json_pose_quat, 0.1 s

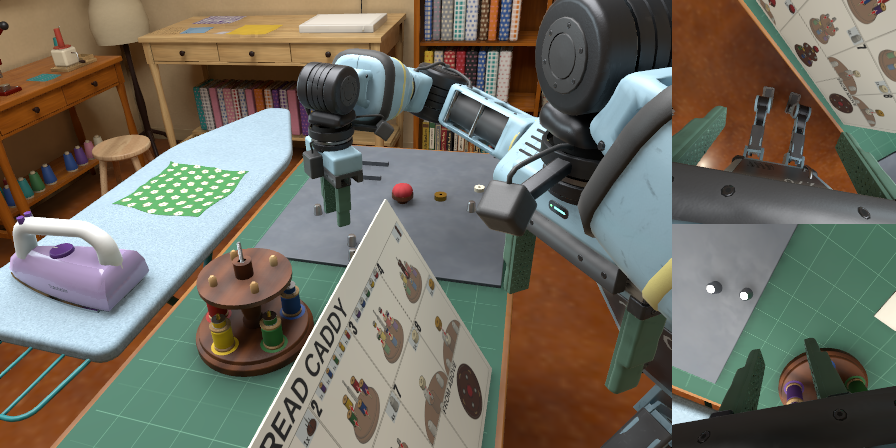R 389 -433 152, 1 0 -100, -11 99 0, 41. L 362 53 299, 0 0 -100, 0 -100 0, 110. Base. Camera 618 301 592, -25 -82 -52, -94 33 -7
{"right": {"position": [0.389, -0.433, 0.152], "rotation": [0.007, -0.053, 0.999, -0.002], "gripper": 0.041}, "left": {"position": [0.362, 0.053, 0.299], "rotation": [0.001, 1.000, 0.000, 0.000], "gripper": 0.110}, "base": [0.000, 0.000, 0.000]}

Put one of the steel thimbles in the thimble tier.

{"right": {"position": [0.340, -0.450, 0.140], "rotation": [0.003, -0.053, 0.999, -0.001]}}
